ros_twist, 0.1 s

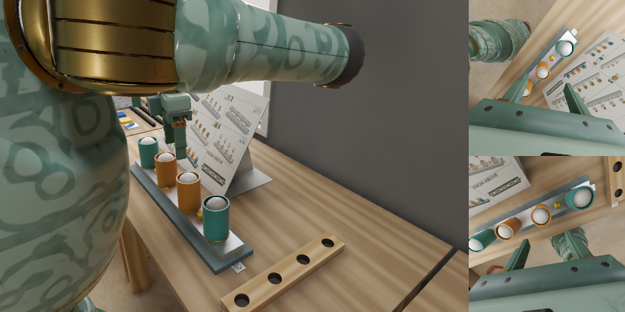R 310 -100 1012, 0 -1 -100, -64 -77 0, 70. L 406 38 1072, 1 0 -100, 100 0 1, 71. Base. Camera -167 -438 1298, 81 34 -48, 40 -92 2

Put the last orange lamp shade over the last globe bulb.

finished: true
